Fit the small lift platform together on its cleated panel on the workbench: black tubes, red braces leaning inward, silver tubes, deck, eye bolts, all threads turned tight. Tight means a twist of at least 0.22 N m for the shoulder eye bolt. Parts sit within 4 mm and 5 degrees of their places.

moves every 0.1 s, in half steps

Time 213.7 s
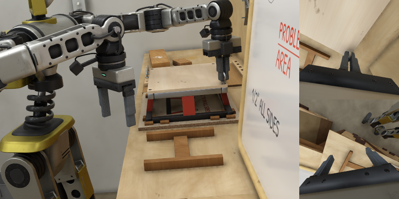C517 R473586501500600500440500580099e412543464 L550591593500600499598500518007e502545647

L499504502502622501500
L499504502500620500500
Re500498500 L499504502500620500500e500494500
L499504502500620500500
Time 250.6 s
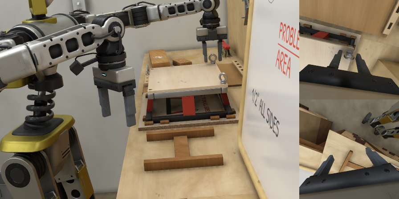C517 R473586501500600500440500580099e412543464 L552592668500600500600500509043e485545693

L500498500501380498500
L500500500500380500500
Re499500502 L500500500500380500500e500496500
L500502500500380500500
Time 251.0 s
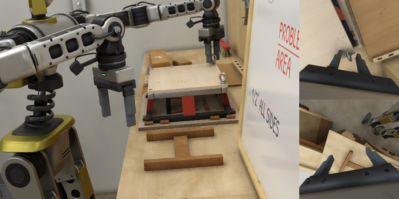C517 R473586501500600500440500580099e412543464 L552591668500600500564500577043e485545693

L500498500500380500500
L499498502500380500500
L500500500500380500500
L500500500501380498500e500498500
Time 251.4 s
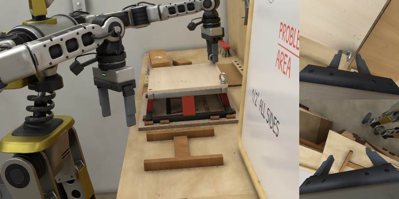C517 R473586501500600500440500580099e412543464 L552591668500600500469500595043e485546693

L500500500501382498500
L500500500500382500500
L500502500498380499500e499500502
L500500500500380500500
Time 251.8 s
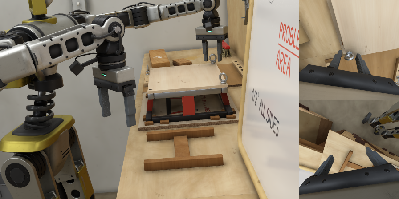C517 R473586501500600500440500580099e412543464 L552591668500600500406500535043e485545693

L500498500500380500500
L500500500500380500500
L500500500501386498500e499498504
L500500500501414498500
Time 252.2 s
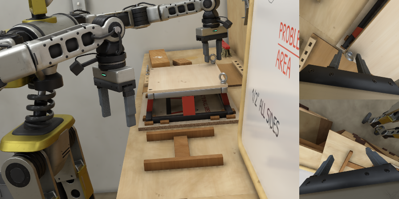C517 R473586501500600500440500580099e412543464 L552591668500600500413500450043e485546693

L500498500500448500500
L500500500500476500500
L500500500500492500500
hold
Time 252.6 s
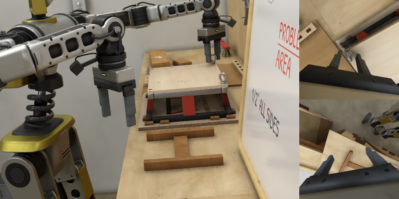C517 R473586501500600500440500580099e412543464 L552591668500600500428500431043e485546693

hold
L498500499500502500492
L498502499500500500460
L497502501500500500466
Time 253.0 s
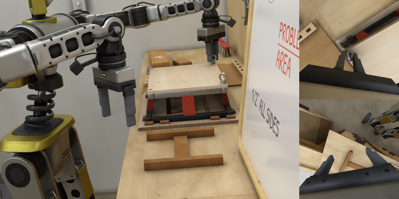C517 R473586501500600500440500580099e412543464 L551591668500600500428500431008e485546693

hold
hold
L500500500500508500500
L500500500499550502500
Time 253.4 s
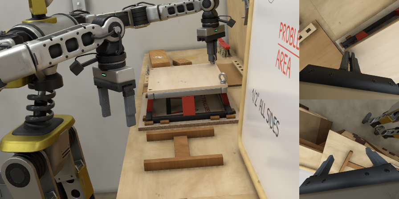C517 R473586501500600500440500580099e412543464 L551591668500600500426501432007e484546694

L500502500499594502500
Re500502500 L500502500500614500500e499494502
L500502500500620500500
L500502500499620502500
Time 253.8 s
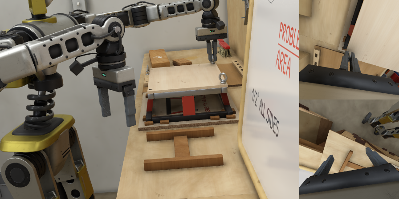C517 R473586501500600500440500580099e412543464 L551591668501600501400501504007e484545694

L500502500499620502500
L499502502499620502500
L499502502499620502500e499498502
L500502500499620502500
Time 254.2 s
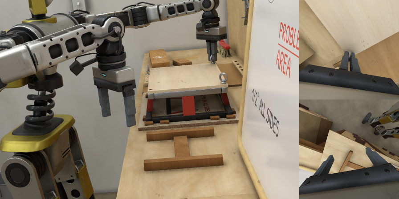C517 R473586501500600500440500580099e412543464 L551591668500600501441500581007e484545693

L500502500499620502500
L500502500499620502500
Re499500502 L500502500499620502500e500494500
L498502499500620500500
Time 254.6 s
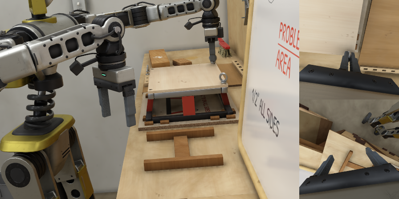C517 R473586501500600500440500580099e412543464 L551591668500600500526500597007e484545694

L498502499500620500500
L500502500501620503500
L501502498501620503500
L501502498502620501500e501496496
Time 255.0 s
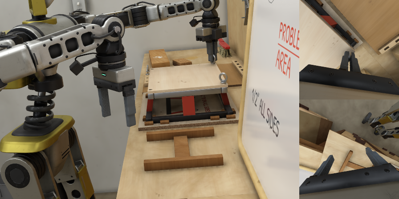C517 R473586501500600500440500580099e412543464 L551591668500600499591500541007e484545694

L499502497502622501500
L498502499502622501500
L501502498502620501500
Re500502500 L501502498502620501500e500496500
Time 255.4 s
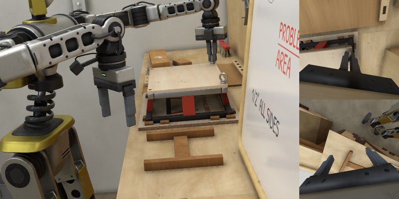C517 R473586501500600500440500580099e412543464 L551591668500600500589500454007e484545694

L501502498500620500500
L500502500500620500500
L500502500500614500500
L500502500500586500500
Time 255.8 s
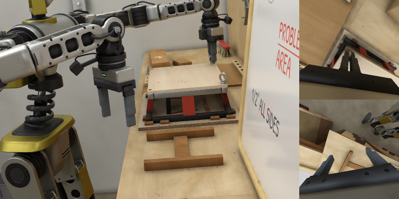C517 R473586501500600500440500580099e412543464 L551591668500600500521500402007e484545694

L500500500500552500536
L500500500500524500500
L500500500500508500500
hold
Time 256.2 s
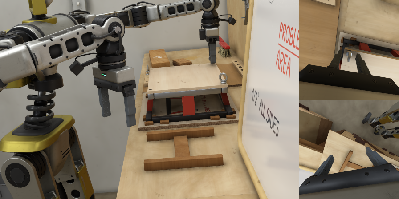C517 R473586501500600500440500580099e412543464 L551591668500600500496500400043e484545694

L500500500500492500500
Re500502500 L500500500500450500500e500492500
L500500500500406500500
L500498500500384500500
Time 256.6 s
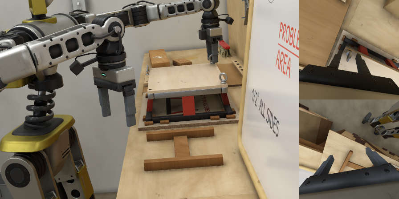C517 R473586501500600500440500580099e412543464 L551591668500600500531500405043e484544694

L500500500500380500500
L500500500500380500500
Re499500502 L500500500500380500500e499496502
L500500500500380500500
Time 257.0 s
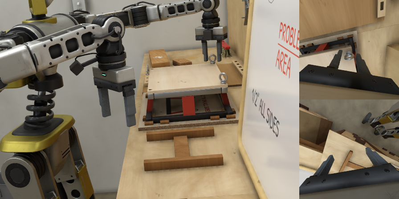C517 R473586501500600500440500580099e412543464 L551592668500600500594500465043e484545693

L500500500500380500500
L500500500500380500500
L500500500500380500500e501496498
L500500500500380500500
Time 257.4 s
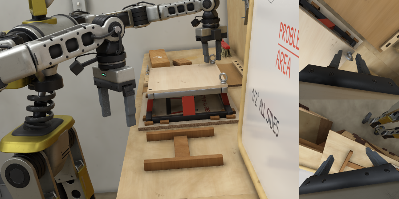C517 R473586501500600500440500580099e412543464 L551592668500600500586500552043e484545693

L500500500501380498500
L500502500500380500500
L500500500500380500500
L500500500500380500500e502498501
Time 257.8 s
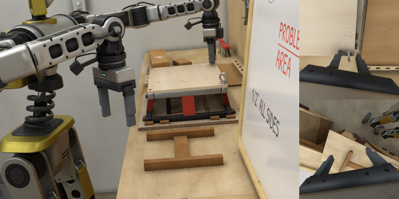C517 R473586501500600500440500580099e412543464 L551592668500600500513500599043e484546693

L500500500500382500500
L500500500500382500500
L500500500500380500500e498498499
L500500500500380500500
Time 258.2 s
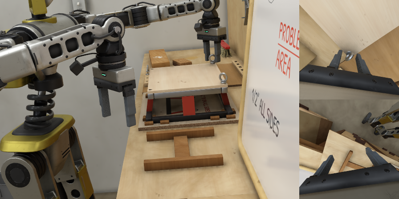C517 R473586501500600500440500580099e412543464 L551592668500600500431500572043e485545693

L500500500500380500500
L500500500500380500500
L500500500501380498500e499500504
L500500500501380498500
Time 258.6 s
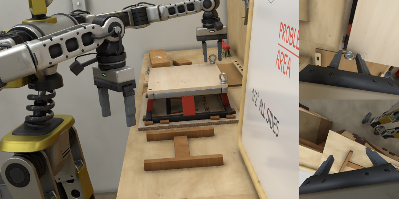C517 R473586501500600500440500580099e412543464 L551592668500600500400500491043e484546693

L500500500500386500500
L500500500500414500500
L500500500500448500500
L500500500500476500500
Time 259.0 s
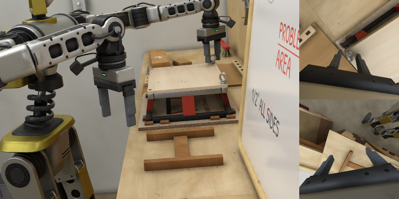C517 R473586501500600500440500580099e412543464 L551592668500600500426500433043e485546693

hold
hold
L498500499500500500492
L498500499500500500460
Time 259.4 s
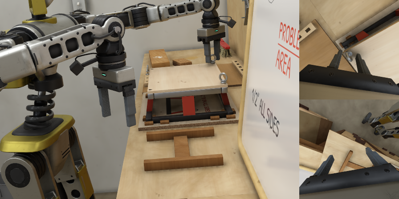C517 R473586501500600500440500580099e412543464 L551592668500600500428500431036e485546693

L500500500500500500464
hold
hold
L499500497498510499500e499494504
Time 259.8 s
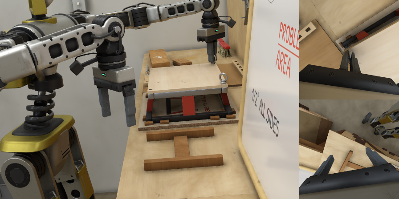C517 R473586501500600500440500580099e412543464 L551592668500600500428500431007e485546693

L499500497498550499500
L501500498500594500500
L501500498500616500500
L499500497499620502500e499496502
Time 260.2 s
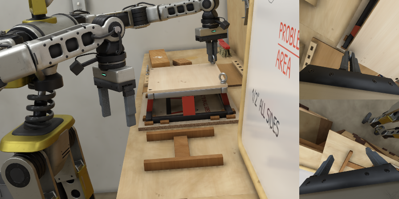C517 R473586501500600500440500580099e412543464 L551592668500600501402501481007e484546694

L499500497499622502500
L499500497499622502500
L499500497499622502500
L499500497499620502500
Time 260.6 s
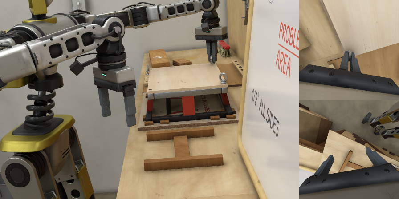C517 R473586501500600500440500580099e412543464 L551592668501600501424500565007e484546694

L498500499499620502500e499496502
L496500499499622502500
L496500499499622502500
L498500499499620502500
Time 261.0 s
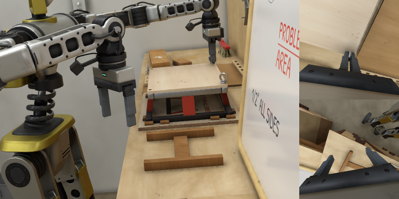C517 R473586501500600500440500580099e412543464 L551592668501600500504500600007e484545694

Re499500502 L497500501501620503500e500496500
L497500501501620503500
L497500501502620501500
L499500504502620501500
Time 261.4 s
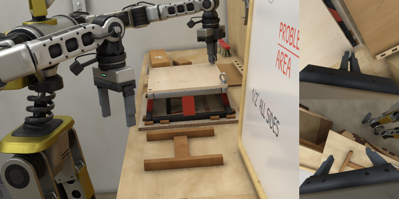C517 R473586501500600500440500580099e412543464 L551592667501600500580500559007e484545694

L499500504502620501500e500496500
L499500502502620501500
L499500502502620501500
L499500502502620501500
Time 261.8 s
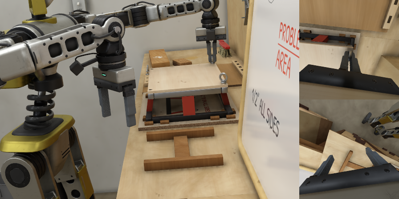C517 R473586501500600500440500580099e412542464 L551592668500600499597500474007e484545694

Re500502500 L501500503502620501500e500494500
L501500503500620500500
L501500503501620498500
L499500502501614498500
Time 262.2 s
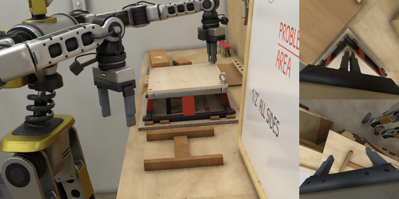C517 R473586501500600500440500580099e412542464 L551592668500600500540500408007e484545694

L500500500500586500500
L500500500500552500536
L500500500500524500500
L500500500500508500500
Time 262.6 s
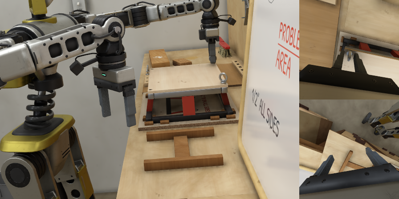C517 R473586501500600500440500580099e412542464 L551592668500600500497500400043e484545694

hold
L501500498500492500500
Re500502500 L500500500500450500500e499494502
L500500500500406500500
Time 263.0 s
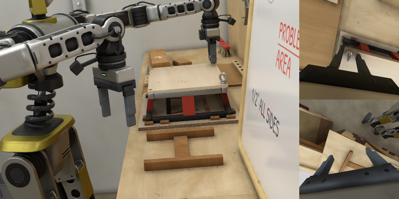C517 R473586501500600500440500580099e412542464 L551592668500600500511500401043e484545694

L500500500500384500500
L500500500500382500500
Re500502500 L500500500500382500500e499498502
L500500500500380500500
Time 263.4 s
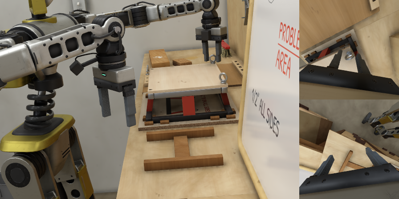C517 R473586501500600500440500580099e412543464 L551592668500600500583500445043e484545694

L500500500500380500500
L500500500500380500500
Re500502500 L500500500500380500500e500496500
L500500500500386500500
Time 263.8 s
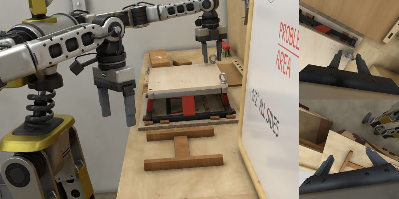C517 R473586501500600500440500580099e412543464 L551592668500600500595500531043e484545694

L500500500500414500500
L500500500500448500500
L500500500500476500500
hold
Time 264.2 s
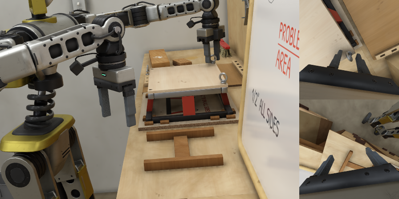C517 R473586501500600500440500580099e412543464 L551592668500600500572500569043e484545694

hold
L500500500500500500492
L503500499499500502460
L503500499499500502466
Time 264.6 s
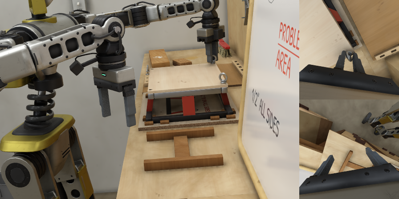C517 R473586501500600500440500580099e412543464 L551592668500600500572500570007e484545694

L501500498500502500500
hold
L501502498500508500500
L501502498500542500500
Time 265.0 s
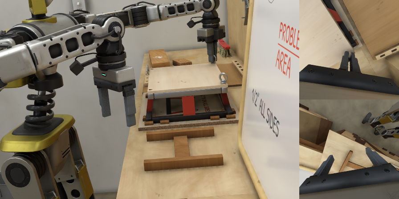C517 R473586501500600500440500580099e412543464 L551592668500600500574500568007e485545693

L501502498500582500500
L501502498500602500500
Re499500502 L501502498500606500500e500494500
L501502498500606500500
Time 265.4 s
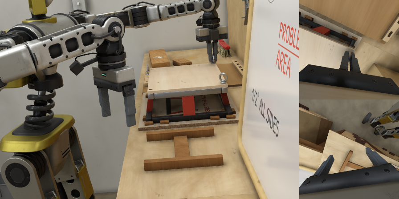C517 R473586501500600500440500580099e412543464 L552592668500600500600500506007e484545693

L499502497500604500500
L499502497499604502500
L499502497499606502500
L499502497499606502500e498496499
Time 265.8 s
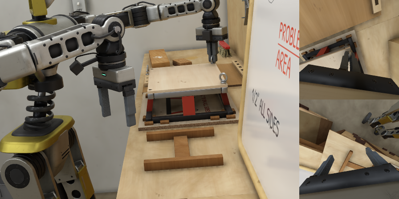C517 R473586501500600500440500580099e412543464 L552592668500600500576500435007e485545693

L499502497500606500500
L498502499500606500500
L498502499499602502500
L498502499499578502500
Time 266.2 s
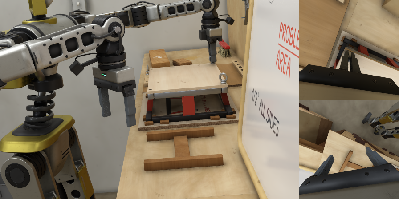C517 R473586501500600500440500580099e412542464 L552592668500600500508500400007e484545693

L500502500499548502536
L500502500500524500500
L500500500
hold
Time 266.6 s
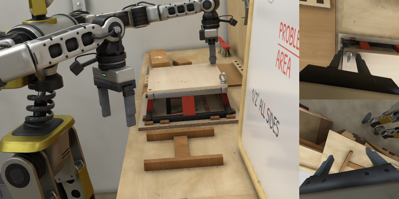C517 R473586501500600500440500580099e412542464 L552592668500600500485500401043e484545693

hold
hold
L500494500500488500500
L500488500500472500500
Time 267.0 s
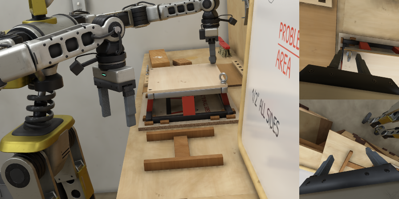C517 R473586501500600500440500580099e412542464 L551591668500600500492500400043e484545693

L500478500500450500500e501486498
L500468500500430500500
L497458503500412500500
L492456510500400500500
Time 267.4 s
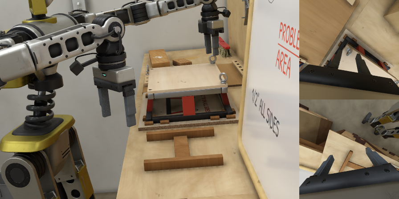C517 R473586501500600500440500580099e412542464 L551584668500600500546500411043e485542693

L481466525500394500500
L468480540500392500500e470492532
L452500556499392502500e452498547
L441514569499392502496
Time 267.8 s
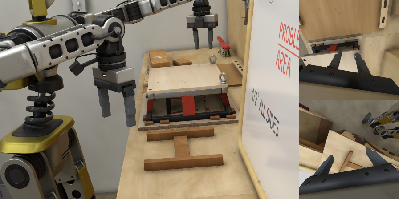C517 R473586501500600500440500580099e412543464 L543581678500600500596500472043e478541700

L437522576500392500500
L434526577500394500494
L434526577500394500500
L434526577500392500497
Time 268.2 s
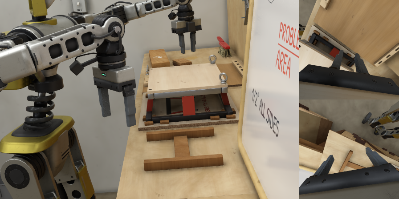C517 R473586501500600500440500580099e412543464 L529586695500600500587499550033e462545712

L434528577499392502500
L434526577499394502500
L434526577500394500500
L434526577500392500500
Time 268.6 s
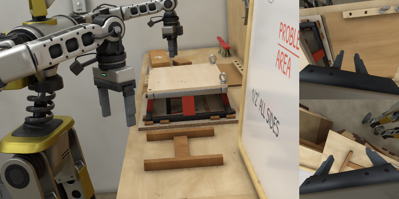C517 R473586501500600500440500580099e412543464 L514592712500600500524500597033e445546718

L434526577500392500500
L436526578500394500497
L436526578500394500500e439500507
L434526577499394502500e444504504
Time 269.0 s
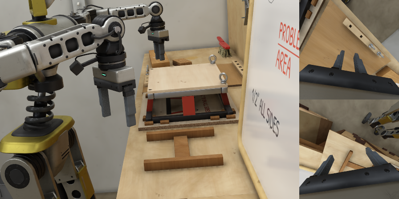C517 R473586501500600500440500580099e412543464 L500598729500600500447500585030e430545720

L437526576500394500500e449502500
L440528571500394500500e456500500
L452528556500404500500e466502499
L465524541500420500500
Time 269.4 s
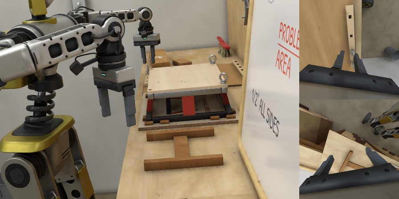C517 R473586501500600500440500580099e412543464 L488604742500600500404501526030e420546720

L479520525502442501500
L490514511502464501500
L497506503500484500500
hold
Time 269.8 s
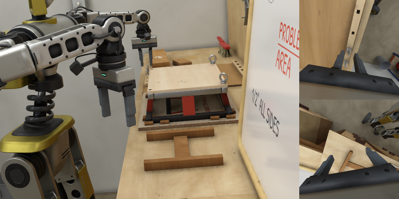C517 R473586501500600500440500580099e412543464 L486606745500600500400500503030e418545720

hold
L502500501500500500500
hold
L500502500
L500508500
